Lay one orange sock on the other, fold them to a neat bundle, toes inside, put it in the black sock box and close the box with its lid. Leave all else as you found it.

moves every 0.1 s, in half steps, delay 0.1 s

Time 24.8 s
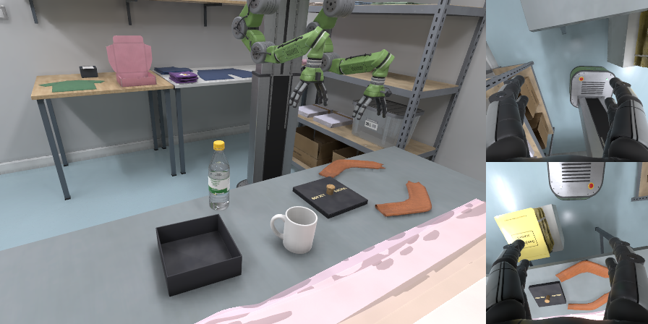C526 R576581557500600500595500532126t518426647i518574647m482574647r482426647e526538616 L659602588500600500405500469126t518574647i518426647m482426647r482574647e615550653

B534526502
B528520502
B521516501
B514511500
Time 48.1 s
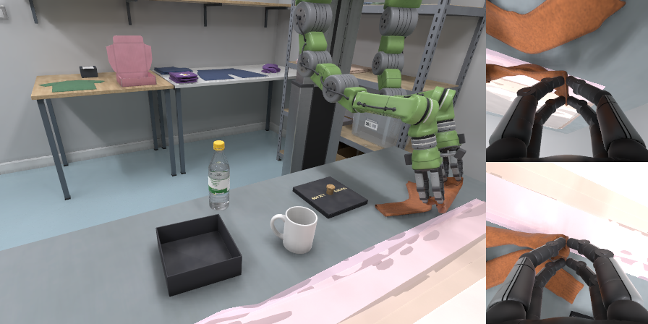C526 R639611425526591468437491423000t520492648i518507647m482505647r482490647e589555515 L674611457519588457573516566000t519505647i518489647m482492647r482507647e662574559

hold
R499500501
hold
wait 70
R499508504500502500500 L499510504499498501500
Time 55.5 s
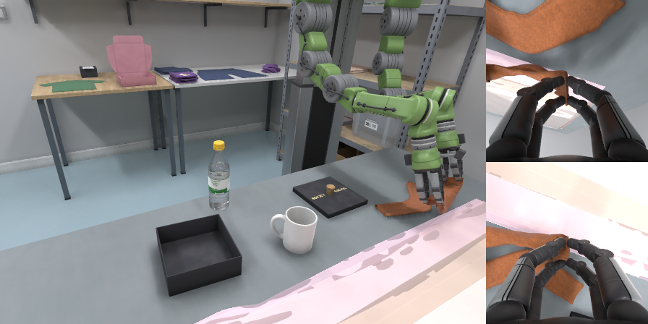C526 R639612425526591468437491423000t520492648i518507647m482505647r482490647e589555515 L674611457519588457573516566000t519505647i518489647m482492647r482507647e662574559

R493518507501504499500 L496520507500496503500
R491520510503506497500 L492522512500494503500
R489516512503508497500 L488516513499492504500
R487512515504510498500 L485512516499492507500
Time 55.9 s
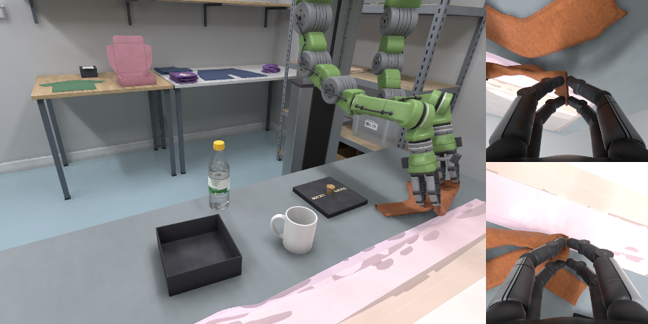C526 R638615426526591468434493425000t520492648i518507647m482505647r482490647e588556516 L674614458519589458571517568000t519505647i518489647m482492647r482507647e662575560

R483508519507510498500 L483508519500490508500
R479504524513512498500 L480504522505488512500
R477504525520514499500 L477504525508486515500
R477504525521514500500 L477504525509486517500
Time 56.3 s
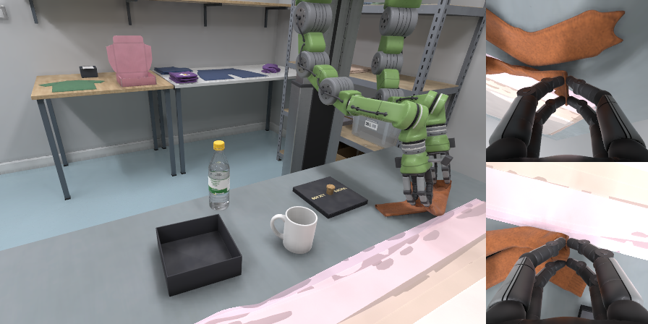C526 R634617430525593473428499431000t520492648i518507647m482505647r482490647e586558518 L669617463515591461563522575000t519505647i518489647m482492647r482507647e661576563

R479504524521514500500 L479506524509486517500
R480508522521514503500 L483508522509486517500
R484510518521514503500 L484512521509488517500
R487514518520512502500 L485514516511488515500
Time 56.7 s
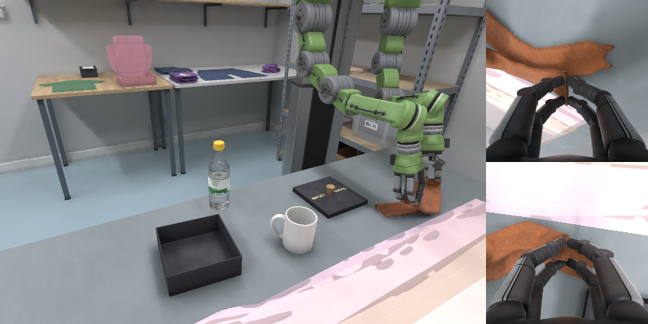C526 R630619435522596485421508439000t519492648i518507647m482505647r482490647e586556516 L665619467508594468552524582000t519505647i518489647m482492647r482507647e661575563

R485516516520512502500 L485516516511488515500
R485518516523512502500 L487518515509488517500
R487518515523512502500 L488522516509488517500
R488522513524512503500 L488522513509488517500
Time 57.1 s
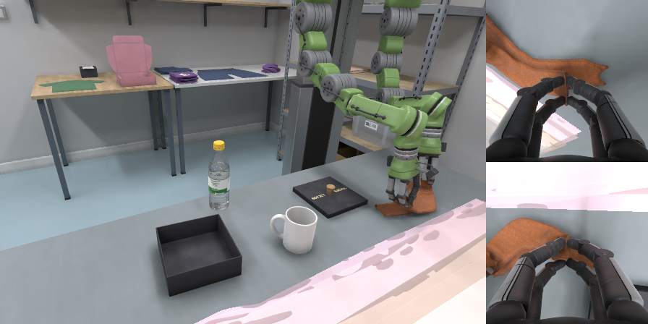C526 R627623438520598498416516449000t519492648i518507647m482505647r482490647e586554512 L662623471500597475542523588000t519505647i518489647m482492647r482507647e662575563

R489522512521510503500 L489520512511488515500
R493512507514506502500 L493514507508494510500
L499504504
hold
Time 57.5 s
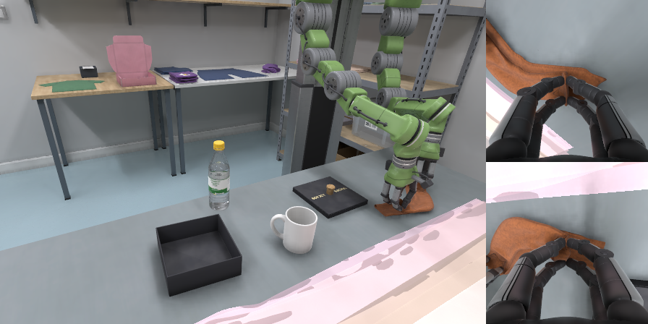C526 R625627440518598510412521456000t519492648i518507647m482505647r482490647e587550505 L660627472493598481535521592000t519505647i518489647m482492647r482507647e662574562

hold
hold
hold
L500500500
L500500500
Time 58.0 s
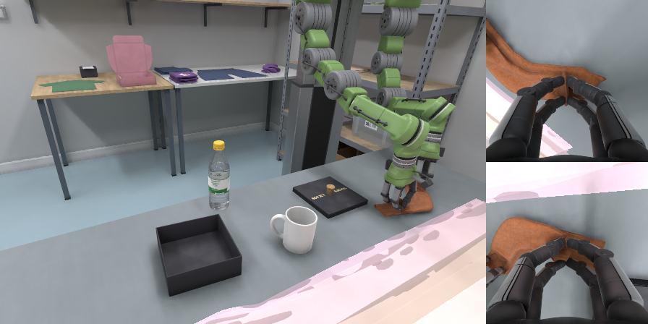C526 R625627440518598510412521456000t519492648i518507647m482505647r482490647e587550505 L660626473493598481535521591000t519505647i518489647m482492647r482507647e662574562

hold
hold
hold
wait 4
R496498502496500504500t499512495i500484493m500485493 L500498506504498498500i500516493m500516493r500485493
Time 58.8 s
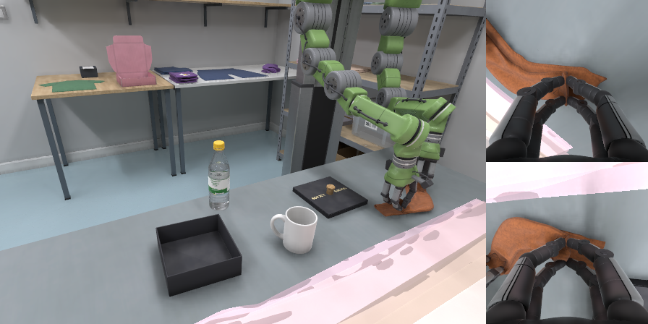C526 R625627440518598510412521456000t519492648i518507647m482505647r482490647e587550505 L660627472493598481535521591000t519505647i518489647m482492647r482507647e662574562

R492498500495500509500t499509496i500489495m500491495r500511495 L502498510508498497500t500493496i500512495m500511495r500489495
R487498499495500512500t499499498i500501498m500503498r500501498 L503500511511500497500t500504498i500502498m500500498r500501498
R486500498495500512500t500500499i500501499m500503499r500501499e504496498 L505502512512500495500t500503499i500503499m500501499r500500499e499500480
R484504497494500513500t500494499i500507499m500509500r500495500 L507502517512500495500t500508500i500497500m500495500r500506500
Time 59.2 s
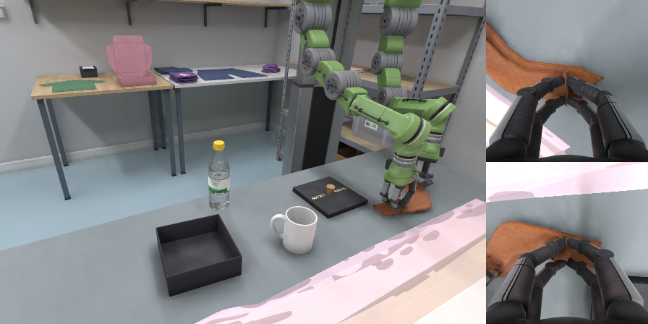C526 R623627440513599507412515456000t519491647i518508647m482506647r482491647e588550506 L660627474494599486534516593001t519506647i518490647m482491647r482508647e662574560

R480504495494500513500t500496500i500505500m500506501r500496501 L507502522512500495500t499505500i500498500m500496500r500504500
R476502494494500513500t500492500i500509500m500509500r500492500 L508502526512500495500t500509500i500492500m500491500r500510500
R471500493493500510500t500498500i500503500m500503500r500497500 L509502529512500495500t500502500i500498500m500497500r500503500
R468500490495500509500t500494500i500507500m500507500r500493500 L509502532510500495500t500505500i500493500m500494500r500506500
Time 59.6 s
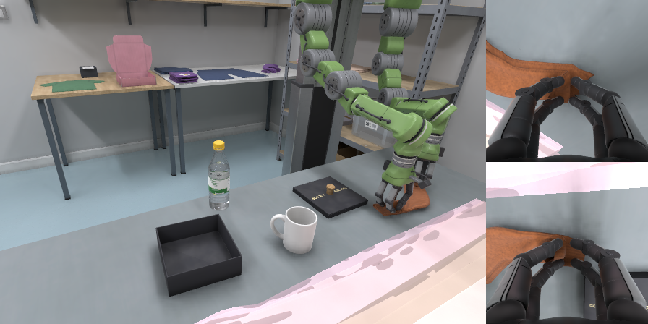C526 R620628438505600503411506455010t519487647i518513646m482513647r482487647e588550507 L662627477497600493535507594009t518513647i518488647m482488647r482512646e662574559

R467500489497500506500t500498500i500503500m500503500r500497500 L509500535507500498500t500502500i500497500m500497500r500502500
R466500490t500492500i500508500m500508500r500492500 L512500535t500508500i500491500m500492500r500508500
R467498492499500501500t500498500i500502500m500502500r500497500 L512498535t500502500i500498500m500498500r500502500
R470492492t500493500i500507500m500507500r500493500 L512494532t500506500i500493500m500494500r500507500
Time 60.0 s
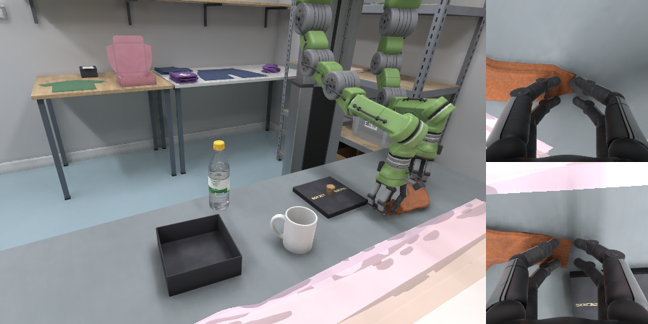C526 R612628435500600501411500455023t519480647i518520646m482520647r482481647e586550507 L664628485499600500535501594022t519519647i518481647m482481647r482519646e662574562

R474484493t500498500i500503500m500502500r500497500 L510486528t500502500i500498500m500498500r500503500
R480476495t500493500i500508500m500508500r500492500 L505476521t500508500i500492500m500492500r500508500
R489468498t500498500i500502500m500502500r500498500 L502468513t500502500i500498500m500497500r500502500
R499462501t500493500i500507500m500507500r500493500 L500464503t500506500i500493500m500493500r500506500
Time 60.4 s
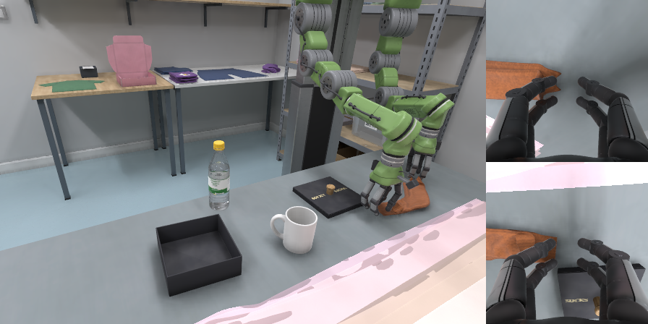C526 R607625433500600500411500455035t519475647i518525646m482525647r482475647e584550506 L666625491499600499535501594033t519525647i518476647m482476647r482525647e663574568

R503460506500502500500t500494500i500506500m500506500r500494500 L498464493t500500499i500499500m500499500r500501500
R492470517500512500500m500506500 L492476479501504499500t500499500
R475480528500526500500 L487490467501508499500t500498500i500502500m500502500r500499500
R454486545501544501500 L479498449500512500500r500499500
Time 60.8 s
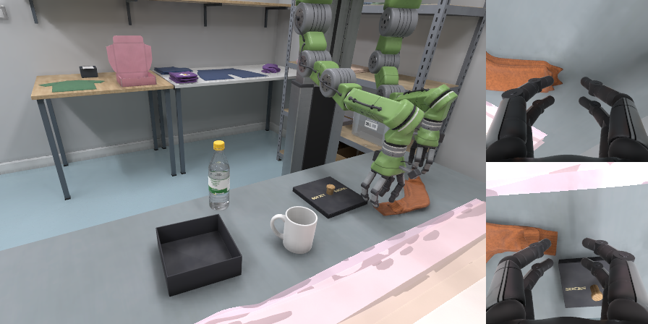C526 R606618435500600500409500458049t519467647i518532646m482532647r482468647e583549508 L666618489500600500536500593040t519528646i518472647m482472647r482528647e663572565

R439480558501558501500 L474498433499514501500
R431478567501566501500 L469498421500518500500
R428476567503568500500 L467500417499518499500
R428478567503568500500 L469498418497518500500
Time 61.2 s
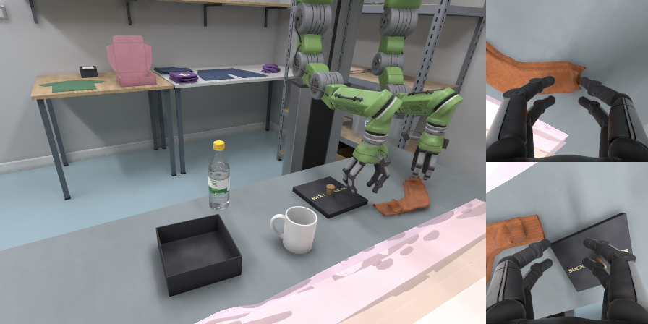C526 R594614445500600499400500496050t519467647i518533646m482533647r482467647e576554521 L661619476500600501545499589038t519527647i518473647m482473647r482528647e661568551

R434480564501564501500 L471498425497518500500
R449484554501552501500 L477498442497514500500
R464486537503538500500 L485500460497508500500
R478492521504520501500 L492500479497504500500
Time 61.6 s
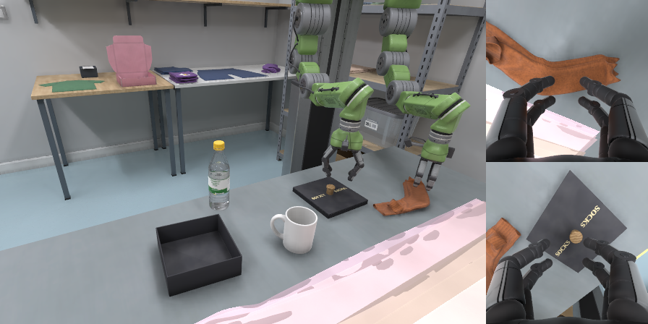C526 R581610458500600499408501539050t519467647i518533646m482533647r482467647e570558534 L655619460500600501556499583038t519527647i518473647m482473647r482527647e659562536

hold
R500500503
L501498501499500501500
hold
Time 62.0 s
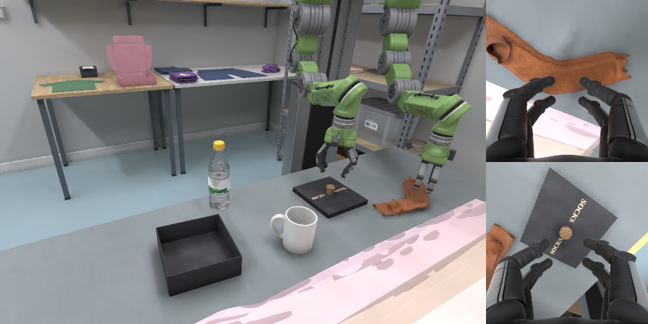C526 R578609460500600501412500547050t519467647i518533646m482533647r482467647e569558536 L654619457500600500557499582038t519527647i518473647m482473647r482527647e658560534

R501498501t500497500i500503500m500503500r500497500 L500498503e500488500
R511500497500494500500t500494500i500506500m500506500r500494500 L499502504e500490500
R522504490499486501500r500494500 L497506506
R536508484500476500500 L499514507
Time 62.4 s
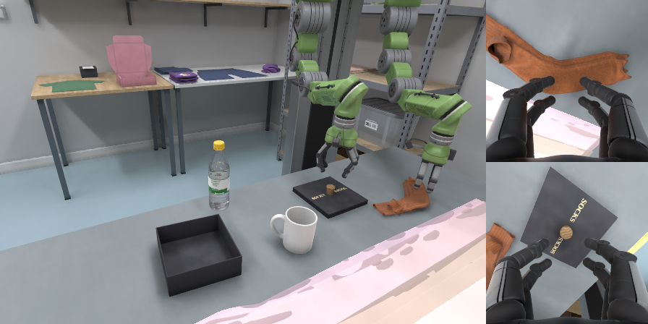C526 R579609460500600501411500546055t519464647i518535646m482536647r482465647e569556535 L654619457500600500557500582038t519527647i518473647m482473647r482527647e658559534

R547508478499468499500 L499514507500498500500
R555508475499464499500 L498516509
R557510476499464499500 L496516507500498500500
R557508473499462499500 L496514507
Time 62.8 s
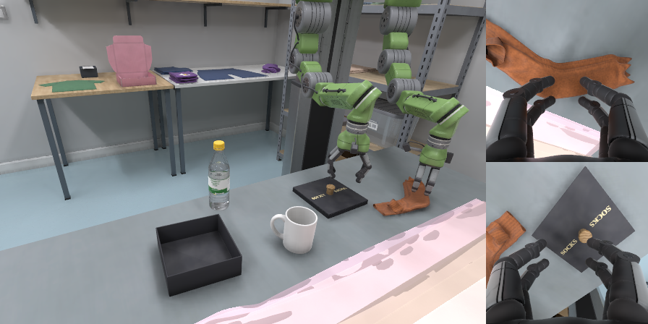C526 R588611455500600501403499526062t519461647i518539646m482539647r482461647e573556530 L653622458500600500556500583038t519527647i518473647m482473647r482527647e658560535

R557508473499462499500 L497512506
R557508473499462499500 L499510504
R555510475497462500500 L500508503
R555510475497462500500 L500508503
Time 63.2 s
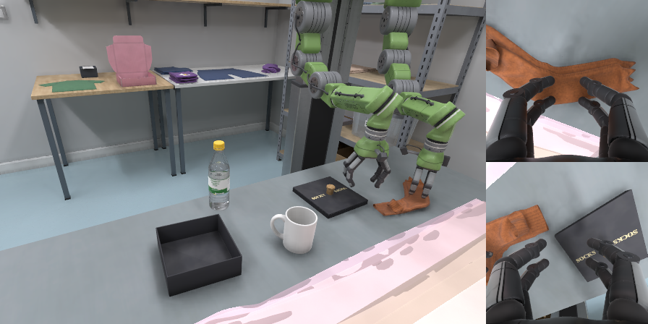C526 R600613449500600501400500498062t519461647i518539646m482539647r482461647e578554523 L652625459500600500556500583038t519527647i518473647m482473647r482527647e658561536

R555510475499464499500 L500508503
R557510476499466499500 L500508503
R557514479499468499500 L500508503
R557526484499474499500 L500508503
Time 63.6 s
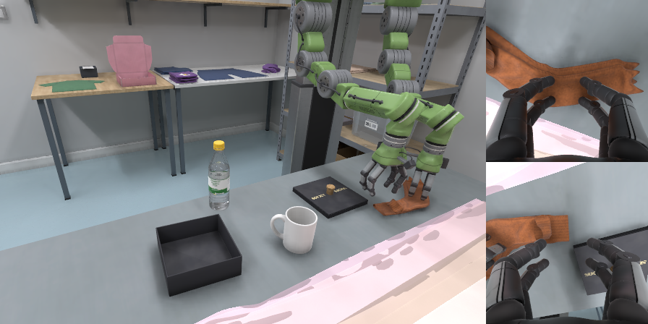C526 R612616443499600501404499472062t519461647i518539646m482539647r482461647e584551515 L652627459500600500556500583038t519527647i518473647m482473647r482527647e658561536

R550536489499482499500 L500508503
R531542496499490499500 L500508503
R510540498t500498500i500502500m500502500r500498500 L499508501t500497500i500503500m500503500r500497500
R492530500 L497504500t500495500i500505500m500505500r500495500
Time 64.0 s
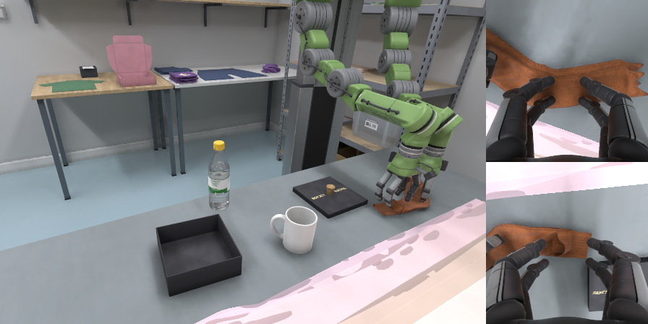C526 R623623441499600501409499458062t519461647i518539646m482539647r482461647e591549510 L652629459500600500556500583038t519527647i518473647m482473647r482527647e658562536

R481514497t500497500i500503500m500502500r500498500 L497502500i500505500m500505500r500495500
R471506493m500502500r500498500 L496502499500498500500t500495500i500505500m500505500r500495500
R467502489t500498500i500503500m500503500r500497500 L497502497t500495500i500505500m500505500r500495500
R463500488t500498500i500503500m500503500 L497502497500500500500t500495500i500505500m500505500r500495500
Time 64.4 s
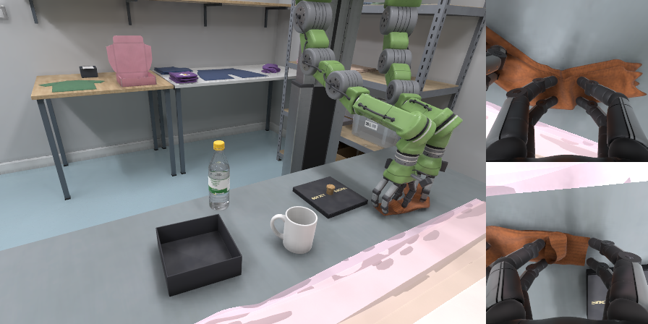C526 R619628439499600500409500458067t519458647i518541646m482541647r482459647e589550509 L652630458500600500556500583028t519522647i518478647m482478646r482523647e658561535

R460498488t500498500m500503500r500497500 L496502499t500495500i500505500m500505500r500495500
R457498488t500497500i500503500m500503500r500497500 L496502499t500495500i500505500m500504500r500495500
R458498489 L496502499t500495500i500505500m500504500r500495500
R460498488t500497500i500503500m500503500r500497500 L497502497t500495500i500505500m500504500r500495500
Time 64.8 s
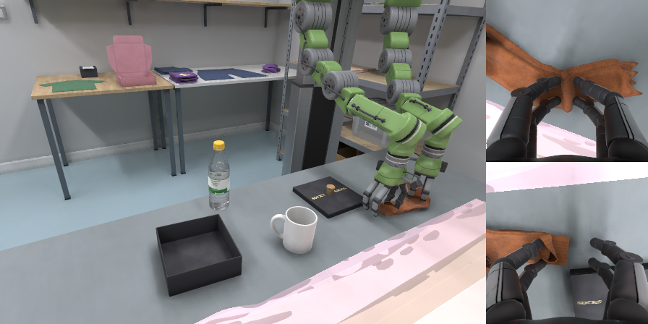C526 R611628436500600500409500458072t519456647i518544646m482544647r482456647e585551508 L651630457500600500555500583016t519515646i518484647m482484646r482517646e657561534

R461494489 L497502497t500495500i500505500m500504500r500495500
R464486489t500497500i500503500m500503500r500497500 L496502499t500495500i500505500m500504500r500495500
R467478492 L496502499t500495500i500505500m500504500r500495500
R474466493t500497500i500503500m500503500r500497500 L496502499t500495500i500505500m500504501r500495500
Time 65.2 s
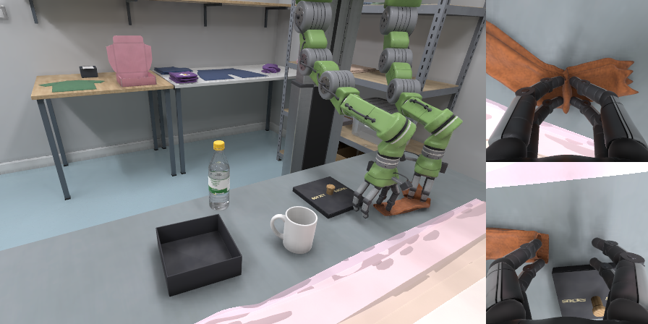C526 R604627434500600500409500458077t519453647i518546646m482547647r482453647e582550507 L650630456500600500555500583006t519510647i518488647m482488646r482512647e657560533

R480462498t500504500i500497500m500497500r500503500 L496502499t500494500i500506500m500504501r500494500
R481468509500506500500t500510500i500490500m500491500r500509500 L496504499t500499499i500507499m500505500r500493499
R476478527500514500500t500512500i500488500m500488500r500512500 L499504501i500503499m500507499r500492499
R466480547500522500500t500510500i500488500m500488500r500512500 Lm500508499r500496498
